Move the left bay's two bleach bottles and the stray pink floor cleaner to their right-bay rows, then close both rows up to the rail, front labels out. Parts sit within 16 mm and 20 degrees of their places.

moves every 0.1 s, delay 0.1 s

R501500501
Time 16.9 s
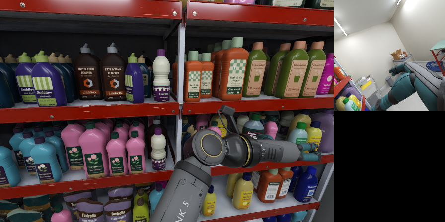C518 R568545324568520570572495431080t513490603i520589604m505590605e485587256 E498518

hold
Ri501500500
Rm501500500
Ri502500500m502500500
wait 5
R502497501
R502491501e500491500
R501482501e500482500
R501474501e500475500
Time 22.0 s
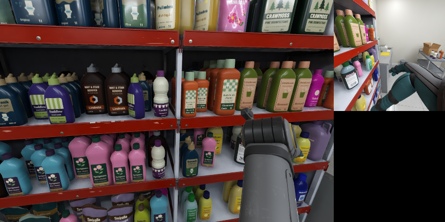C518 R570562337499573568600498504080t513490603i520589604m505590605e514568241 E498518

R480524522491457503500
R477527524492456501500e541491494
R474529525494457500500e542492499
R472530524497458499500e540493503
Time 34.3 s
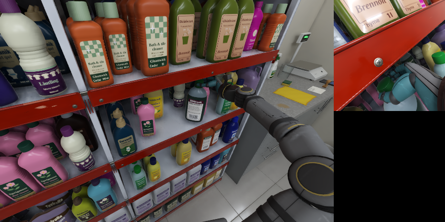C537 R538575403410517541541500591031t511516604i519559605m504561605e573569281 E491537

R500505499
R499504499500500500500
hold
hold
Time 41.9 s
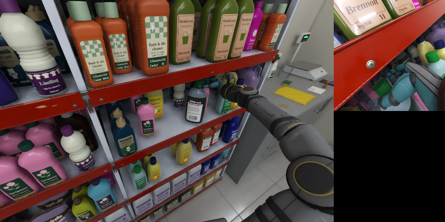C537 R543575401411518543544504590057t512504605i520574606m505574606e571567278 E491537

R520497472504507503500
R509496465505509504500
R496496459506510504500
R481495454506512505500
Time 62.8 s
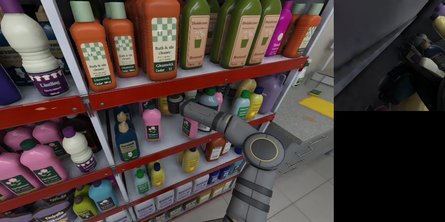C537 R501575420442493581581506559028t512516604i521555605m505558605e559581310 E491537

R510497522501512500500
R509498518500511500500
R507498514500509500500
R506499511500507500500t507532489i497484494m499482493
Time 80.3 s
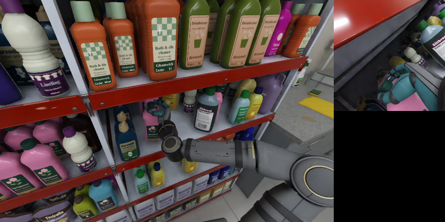C537 R484584368421493561561502579033t513517605i520562605m505562605e575573288 E491537

Rt500505500i500495500m500495500
Rt500500499i500495500m500495500
R500500501t500499500i500495500m500495500
Rt500505499i500499499m500499499
Rt501513498i499497499m500497499
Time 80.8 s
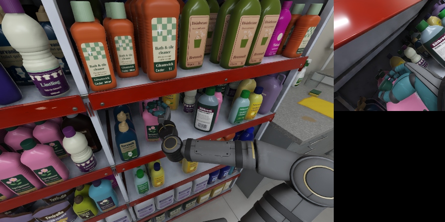C537 R484584368421493561561502579027t513517605i520557605m505557605e575573288 E491537

Rt502520495i499495498m500495497
Rt502519495i499492498m500492497
R501498501
R501494501m499491497e502502501
R501492501
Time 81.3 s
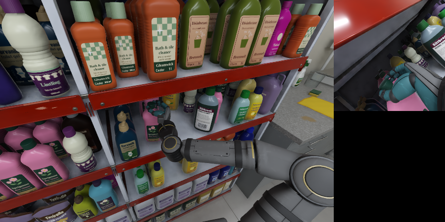C537 R484584368421493561561502579025t513520604i520558605m506558605e575574288 E491537

R501493503501499500500
R501496506501497500500
R502497510500495500500
R503498515500494501500
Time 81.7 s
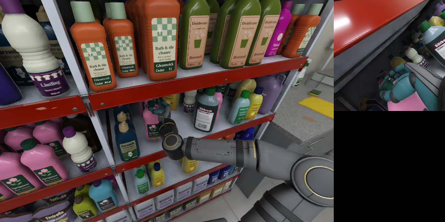C537 R484582369420493559559502580025t511520604i520557605m505558605e576575288 E491537

R503499520500492500500
R503499525500490500500
R503499528500488500500
R503499529500488500500
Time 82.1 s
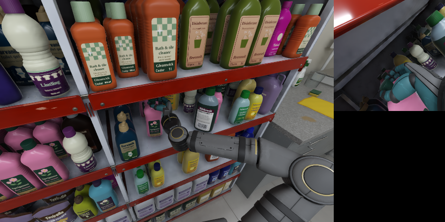C537 R485582377414493550550502586025t511521604i520557605m505558605e579579291 E491537

R503500528500489500500
R501499524501492500500
R501499519501494500500
R500498514500495500500t505518495i499492498
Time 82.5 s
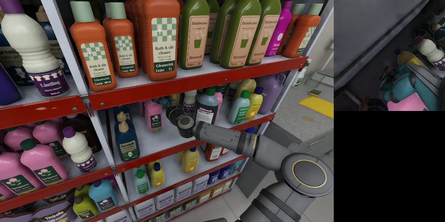C537 R485582386408493539539501592025t511521604i520557605m505558605e579585296 E491537

R500498509
R500500505500498500500
R500505502
R501507500
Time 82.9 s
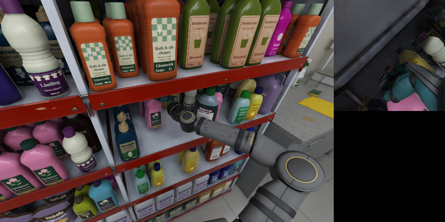C537 R485582389407493535535502594025t512520604i520557605m505558605e579587298 E491537

hold
hold
hold
R500500501
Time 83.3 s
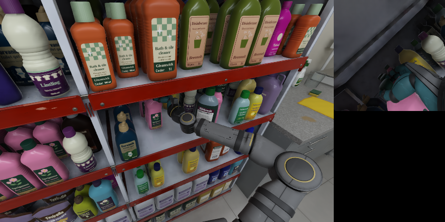C537 R485584389407493535535501594025t513521604i520557605m505558605e580588299 E491537

hold
R500501500t501509498i499496499m500496499
Rt499500500i500499500m500499500
Rt500499500i500501500m500501500
Rt500498500i500501500m500501500
Rt500498500i500502500m500502500
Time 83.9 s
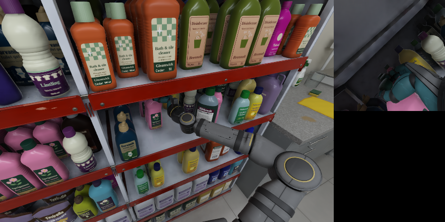C537 R485584389407493535535501594028t513519605i521559605m505560605e580588299 E491537

Rt500497500i500503500m500503500
Rt500495500i500506500m500506500
hold
Rm500503500
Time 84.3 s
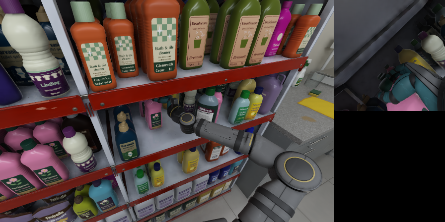C537 R485584389407493535535502594038t513514604i521565605m505565605e580588299 E491537

hold
R504499500
R509499498500501500500
R520498494500502500500
R532497488501503500500
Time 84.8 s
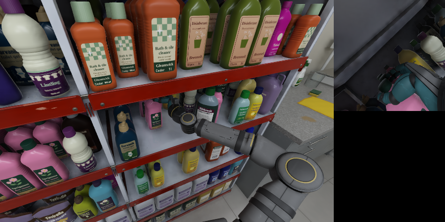C537 R487584389407493535535502593040t513513604i521566605m505566605e582588296 E491537

R543496482501503499500t500497500i499502500m500502500
R551495477501504499500
R555493474500504498500
R556492472500505498500i500501500
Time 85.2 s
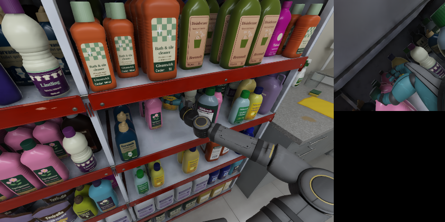C537 R503583382409493540540500592044t513511604i520567605m505568605e590588279 E491537

R556492471499505498500
R557493472499505499500
R558493476499504498500
R560493482499504498500
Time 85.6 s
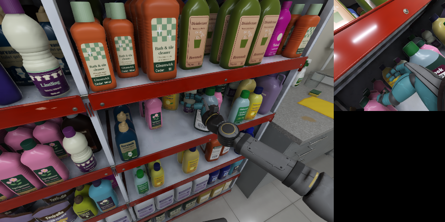C537 R524580372411496546546500589045t513511604i520568605m505568605e591588256 E491537

R561494491499504498500
R559495502
R556498516499502499500
R552501529499502498500
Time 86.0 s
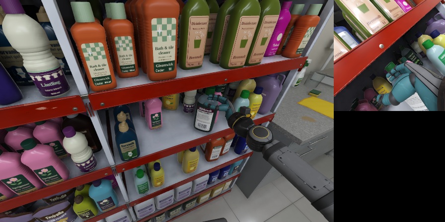C537 R547578369413498550550500587045t513511604i520568605m505568605e591590248 E491537

R547504539
R542506546
R537508548499501499500
R532509547
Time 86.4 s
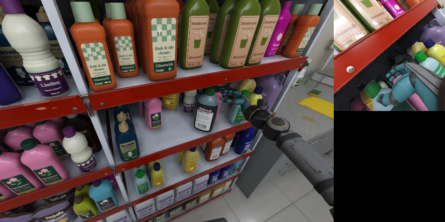C537 R564579383414500551551500586045t513511604i520568605m505568605e594592262 E491537

R524507539499501499500
R516506528
R508503517
hold
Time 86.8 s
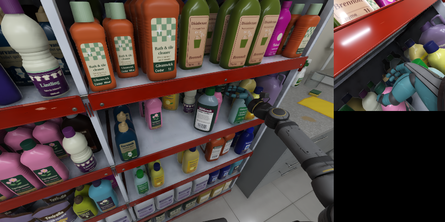C537 R573582396414501551551500586045t513511604i520568605m505568605e594594273 E491537

R501500503
hold
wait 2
R496498501500498500500
R492497503500496500500
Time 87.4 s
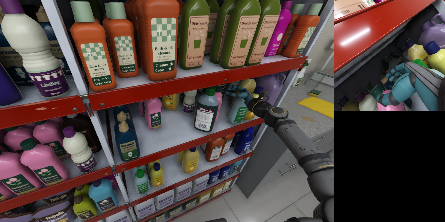C537 R573582397414501552552500586045t513511604i520568605m505568605e594594273 E491537

R487497509500492501500
R484498514501488502500
R483503516501485503500
R484507516500485503500
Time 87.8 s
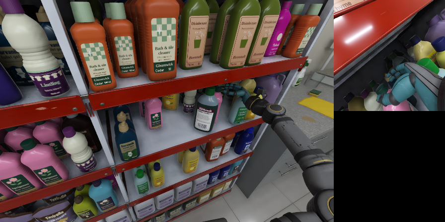C537 R568581400409500541541500591045t513511604i520568605m505568605e593596282 E491537

R488508512500488503500
R491506507500492502500
R495503503500496501500
hold
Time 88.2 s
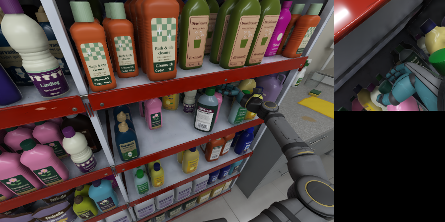C537 R564584404404497528528501596045t513511604i520568605m505568605e591600289 E491537

R499500500
hold
Rt500505500i500495500m500495500
hold
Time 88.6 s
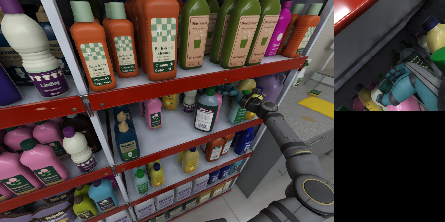C537 R563584404404497527527501596044t513511604i520568605m505568605e591600289 E491537

Rt500505500i500495500m500495500
Rt500504500i500495500m500495500
Rt500504500i500495500m500495500
Rt500504500i500495500m500494500
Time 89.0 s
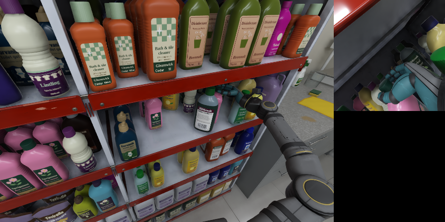C537 R563584404404497527527501596032t513516605i520561605m505561606e591600289 E491537

Rt500504500i500495500m500494500
Rt500499500i500495500m500499500
Rt500504499i500499499m500498498
Rt501511498i499496499m500495498
Rt501518495i499494498m500492497
Rt501518495i499492498m500491497
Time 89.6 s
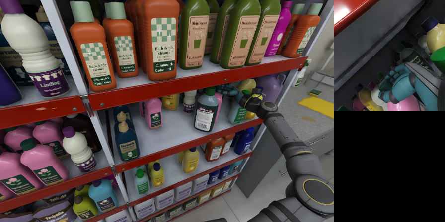C537 R563584404404497527527501596025t513520604i520557605m506558605e591600289 E491537

R500498500i499491498m499490497
R500494501
R500492501
Rt503517496
R499496499
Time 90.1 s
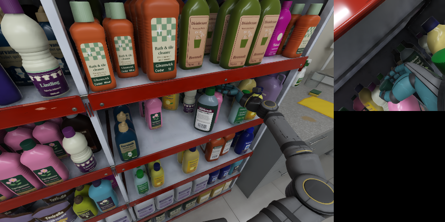C537 R564582404404497527527502596025t511520604i520556605m505557605e591599289 E491537

hold
hold
hold
hold
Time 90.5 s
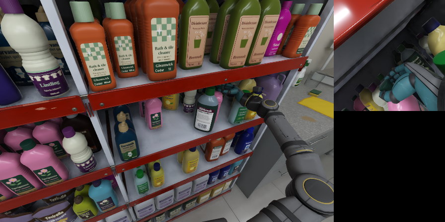C537 R563582404404497527527502596025t511519604i519556605m504557605e591599289 E491537

R499498500
hold
hold
Rt504518495
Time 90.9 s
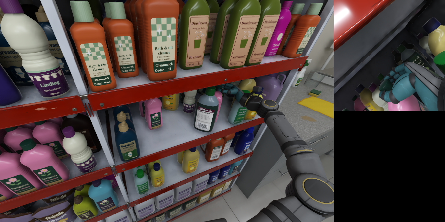C537 R563582404404497527527502596025t511519604i519556605m504557605e591599289 E491537

hold
hold
Re498494500
Re496489499
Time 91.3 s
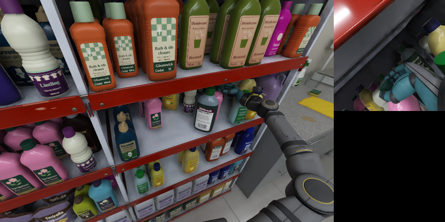C537 R563582404404497527527501596025t512519604i519556605m504557605e590598289 E491537

R501498498
R503497496500501500500
R507496492500502500500
R511494487500504500500
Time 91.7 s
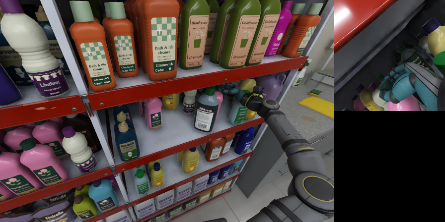C537 R564582403404497528528501596025t512519604i519556605m504557605e590595287 E491537

R514493480500506500500
R515491472500509500500
R513491466500510500500
R508490461500510500500
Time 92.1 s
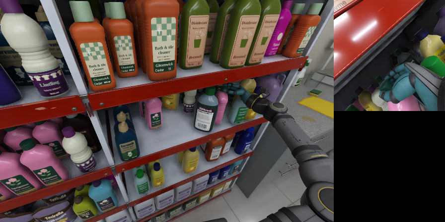C537 R569579395407497537537502593025t512519604i519556605m504557605e593593274 E491537

R501491460500510500500
R494492459500510500500
R488493460500510500500
R484494462500510500500t505518496
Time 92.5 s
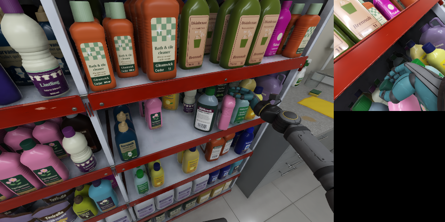C537 R570576381413497549549501587025t512520604i519556605m504557605e592589255 E491537

R480494465500510500500
R476495469500510500500
R472495473500509500500
R468495479500509500500
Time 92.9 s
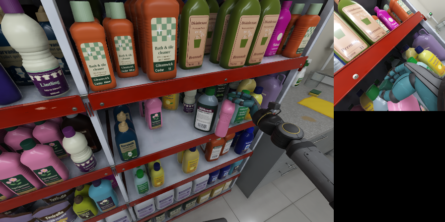C537 R563575368421496561561501579025t513519605i520557605m504557605e586587240 E491537

R465495485500509500500
R463495492500509500500
R461496499500509500500
R459497506500510500500
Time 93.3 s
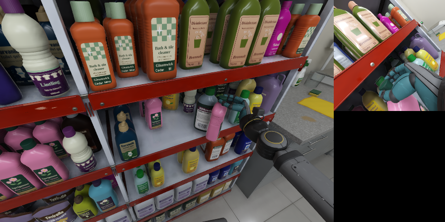C537 R550573363429496570570501571025t513519605i520557605m504557605e580581236 E491537

R456499511500511500500
R451500514500512500500
R446504513500513500500
R443508510500514500500
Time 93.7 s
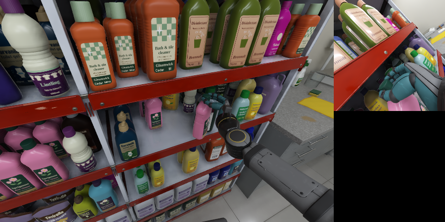C537 R534573367439497580580501561025t513519605i520557605m504557605e572568245 E491537

R444512506500515500500e456463541
R446514504500515500500e450468541
R450513503500515500500e445475537
R454512503500514500500
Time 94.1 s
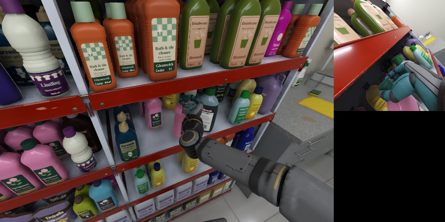C537 R514578370455497589590502545025t513519605i520557605m504557605e554556260 E491537

R459509504500513500500
R464506505500512500500
R469503507501511500500
R474502507501509500500
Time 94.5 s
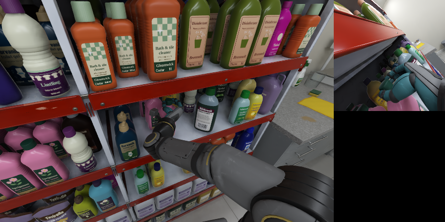C537 R499582371471497596596501529025t513519605i520557605m504557605e534553268 E491537

R480500507500507500500
R484499507500505500500
R489498505500504501500
R492499504500503500500
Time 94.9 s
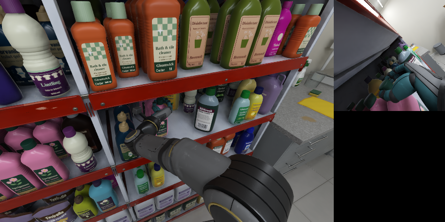C537 R492582374480496598598501520025t513519605i520557605m504557605e523554271 E491537

R496501502t503518495m501492497
R499505501
R501506501
hold
